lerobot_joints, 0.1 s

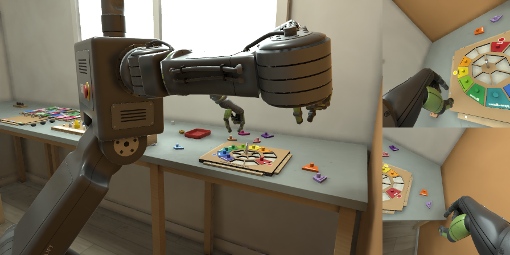R joints 98 80 -83 128 72 -76 50, 426 -309 222, 1 0 -100, 100 0 1, 13, tips 15 27 124, 15 67 125, 7 44 74, -10 40 66, -22 39 60. L joints 66 44 -70 98 59 -60 24, 551 143 78, 1 -1 -100, -86 50 -1, 12, tips 15 -28 124, 15 -67 125, 6 -43 74, -10 -40 65, -21 -39 59. Torso joints 388. Base. Camera -195 -800 372, 48 85 -23, 87 -49 0
{"right_j1.pos": 98.2, "right_j2.pos": 79.7, "right_j3.pos": -83.4, "right_j4.pos": 127.7, "right_j5.pos": 71.9, "right_j6.pos": -75.7, "right_j7.pos": 49.7, "right_grip.pos": 14, "right_thumb_x.pos": 15.0, "right_thumb_y.pos": 27.1, "right_thumb_z.pos": 124.1, "right_index_x.pos": 15.4, "right_index_y.pos": 66.7, "right_index_z.pos": 125.5, "right_middle_x.pos": 6.7, "right_middle_y.pos": 43.9, "right_middle_z.pos": 74.2, "right_ring_x.pos": -9.8, "right_ring_y.pos": 40.4, "right_ring_z.pos": 65.7, "right_little_x.pos": -21.7, "right_little_y.pos": 38.5, "right_little_z.pos": 59.6, "left_j1.pos": 65.7, "left_j2.pos": 43.5, "left_j3.pos": -69.9, "left_j4.pos": 98.1, "left_j5.pos": 58.6, "left_j6.pos": -59.8, "left_j7.pos": 23.8, "left_grip.pos": 13, "left_thumb_x.pos": 15.2, "left_thumb_y.pos": -27.8, "left_thumb_z.pos": 124.0, "left_index_x.pos": 15.3, "left_index_y.pos": -66.6, "left_index_z.pos": 125.2, "left_middle_x.pos": 5.9, "left_middle_y.pos": -43.4, "left_middle_z.pos": 73.5, "left_ring_x.pos": -9.9, "left_ring_y.pos": -40.2, "left_ring_z.pos": 65.3, "left_little_x.pos": -21.0, "left_little_y.pos": -38.7, "left_little_z.pos": 59.4, "t1.pos": 388.0, "forward.pos": 0.0, "left.pos": 0.0, "turn_left.pos": 0.0}

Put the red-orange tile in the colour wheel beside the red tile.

{"right_j1.pos": 98.1, "right_j2.pos": 79.7, "right_j3.pos": -83.4, "right_j4.pos": 127.7, "right_j5.pos": 71.8, "right_j6.pos": -75.6, "right_j7.pos": 49.7, "right_grip.pos": 13, "right_thumb_x.pos": 15.2, "right_thumb_y.pos": 27.0, "right_thumb_z.pos": 124.1, "right_index_x.pos": 15.2, "right_index_y.pos": 66.3, "right_index_z.pos": 125.1, "right_middle_x.pos": 6.6, "right_middle_y.pos": 44.0, "right_middle_z.pos": 74.3, "right_ring_x.pos": -9.8, "right_ring_y.pos": 40.4, "right_ring_z.pos": 65.5, "right_little_x.pos": -21.3, "right_little_y.pos": 38.4, "right_little_z.pos": 59.1, "left_j1.pos": 62.8, "left_j2.pos": 52.4, "left_j3.pos": -68.2, "left_j4.pos": 105.6, "left_j5.pos": 52.3, "left_j6.pos": -63.4, "left_j7.pos": 38.3, "left_grip.pos": 13, "left_thumb_x.pos": 15.3, "left_thumb_y.pos": -28.4, "left_thumb_z.pos": 124.3, "left_index_x.pos": 14.7, "left_index_y.pos": -66.3, "left_index_z.pos": 125.1, "left_middle_x.pos": 5.7, "left_middle_y.pos": -43.6, "left_middle_z.pos": 73.9, "left_ring_x.pos": -9.9, "left_ring_y.pos": -40.3, "left_ring_z.pos": 65.9, "left_little_x.pos": -20.8, "left_little_y.pos": -38.7, "left_little_z.pos": 59.1, "t1.pos": 388.4, "forward.pos": 0.0, "left.pos": 0.0, "turn_left.pos": 0.0}
